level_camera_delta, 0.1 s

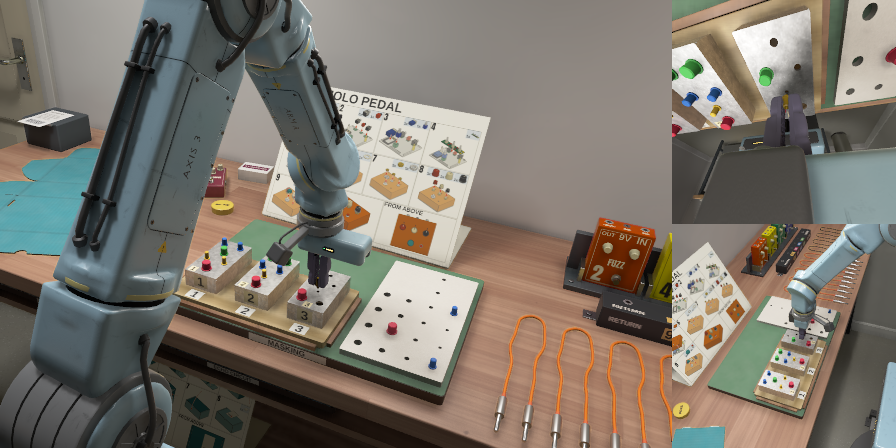R 2 491 736, 0 100 1, 92 1 -40, 5. Base. Camera 1441, 3 47 88, 100 -6 0

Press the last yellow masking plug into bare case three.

R500502500500500500495
